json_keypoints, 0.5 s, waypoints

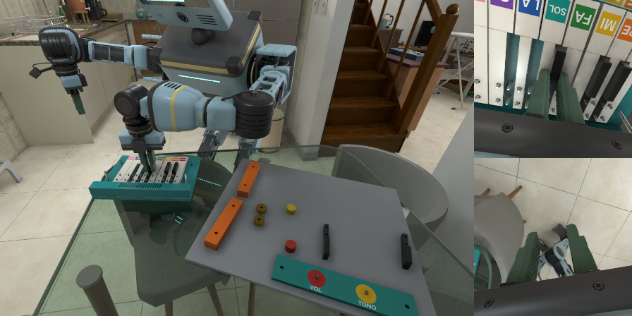R 419 -352 136, -1 0 -100, -47 -88 0, 32. L 494 3 42, -1 3 -100, -42 91 3, 10. Base. Camera 940 481 479, -77 -33 -55, -41 91 2
{"right": {"points": [419.9, -351.4, 256.4, 431.4, -328.6, 136.3, 406.9, -374.4, 136.5]}, "left": {"points": [494.6, -0.5, 162.2, 487.4, 16.6, 42.7, 499.7, -10.1, 41.8]}, "base": [0.0, 0.0, 0.000]}

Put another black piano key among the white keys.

{"left": {"points": [494.0, 12.6, 189.6, 482.5, 36.2, 70.4, 503.1, -3.3, 69.0]}, "base": [0.0, 0.1, 0.000]}
